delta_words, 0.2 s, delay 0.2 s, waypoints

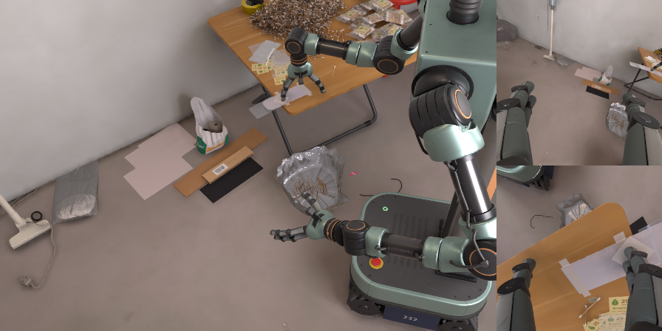R 77 1287 1475, 6 100 1, -100 7 -3, 126, tips 0 -75 145, 12 74 146, -12 75 147. L 4 1216 871, -69 38 62, 60 -18 78, 126, tips 0 75 145, 12 -74 147, -12 -74 147. Camera 1853, -7 75 66, 100 10 0

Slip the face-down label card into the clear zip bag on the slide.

R left 4 near 16 cw 13t500500500i500500500m500497500 L right 0 tipaway 0
